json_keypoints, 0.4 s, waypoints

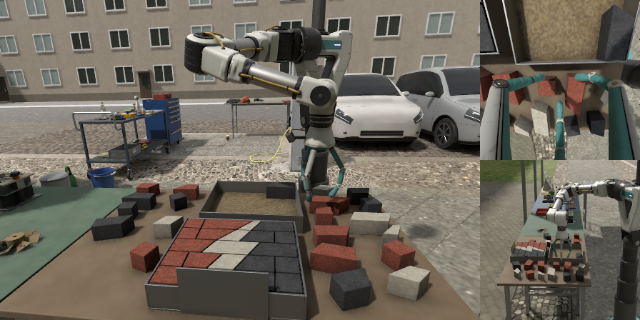R 393 -242 82, 0 0 -100, -58 82 0, 74, tips 0 -43 200, 37 21 200, -38 22 200. Base. Camera 1027 -657 404, -92 26 -28, 28 96 -2
{"arm": {"points": [393.3, -241.9, 201.5, 419.7, -280.5, 81.5, 365.8, -203.9, 81.5], "thumb": [0.0, -43.2, 199.9], "index": [37.3, 21.3, 199.8], "middle": [-37.8, 21.7, 199.6]}, "base": [0.0, 0.0, 0.000]}

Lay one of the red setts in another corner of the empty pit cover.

{"arm": {"points": [436.9, -232.2, 190.1, 463.7, -271.2, 70.3, 410.5, -194.1, 69.9], "thumb": [0.0, -43.0, 199.4], "index": [37.2, 21.4, 199.9], "middle": [-37.5, 21.4, 199.6]}, "base": [0.1, 0.2, 0.000]}
